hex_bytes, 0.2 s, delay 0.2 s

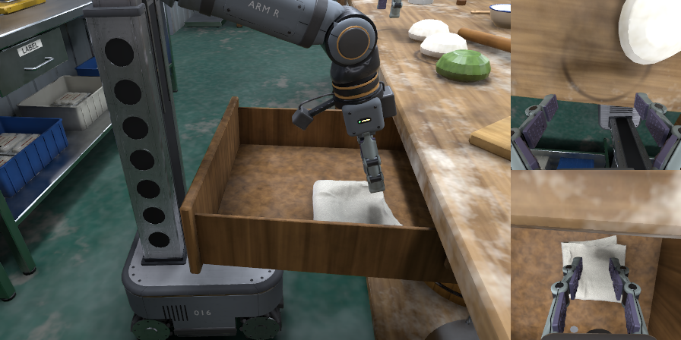R 182 350 530, 29 96 2, -8 4 -100, 41. L 355 225 1128, 0 100 0, 1 0 -100, 106. Camera 1079, -1 54 84, 100 3 0

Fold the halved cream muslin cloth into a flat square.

8257E98B28E08C676A752800800800800800800000
